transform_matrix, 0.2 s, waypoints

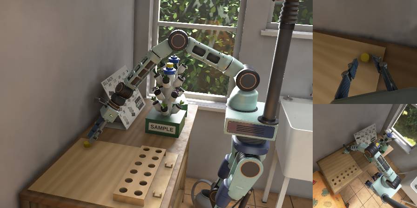R 728 184 61, 49 29 -82, 51 -86 -1, 54. Base. Camera 128 1473 790, 20 -91 -36, -97 -23 5
matrix: 0.709 0.508 0.489 0.728 0.415 -0.862 0.293 0.184 0.570 -0.005 -0.822 0.061; gripper: 0.054
base: 0.000 0.000 0.000

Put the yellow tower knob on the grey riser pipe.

matrix: 0.704 0.509 0.495 0.739 0.415 -0.861 0.294 0.191 0.576 -0.002 -0.817 0.043
